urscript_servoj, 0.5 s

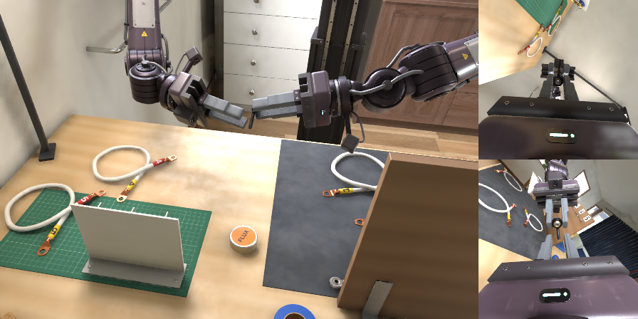R joints 70 46 -126 71 50 48 -151, 547 -126 186, 21 98 -4, 51 -7 86, 24. L joints 40 32 -62 89 -27 14 160, 528 -90 201, 23 -95 -24, 52 -9 85, 20. Torso joints 814. Camera 1093 41 555, -74 -22 -63, -30 95 2
servoj([1.2236, 0.8113, -2.2074, 1.2438, 0.8745, 0.8333, -2.6273]) # right
rq_move(200) # right
servoj([0.7016, 0.5610, -1.0878, 1.5474, -0.4632, 0.2508, 2.7956]) # left
rq_move(208) # left
set_torso([0.814])

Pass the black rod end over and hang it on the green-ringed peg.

servoj([1.1873, 0.7531, -2.1636, 1.1838, 0.8820, 0.8602, -2.6059]) # right
servoj([0.7006, 0.5607, -1.0879, 1.5486, -0.4622, 0.2503, 2.7949]) # left
rq_move(254) # left
